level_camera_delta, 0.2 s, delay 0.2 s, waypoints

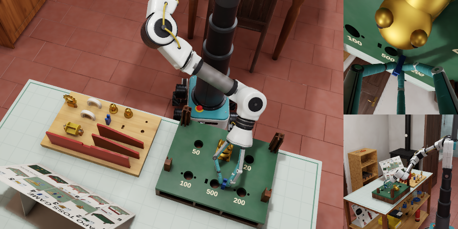R 209 1136 434, -22 72 -66, 94 -2 -33, 6, tips 0 -15 199, 5 4 198, -5 4 198. Base. Camera 1241, 2 85 53, 100 -2 0

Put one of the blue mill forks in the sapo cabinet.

R500500500500500501503t500498500i502501500m499500500 B500500500
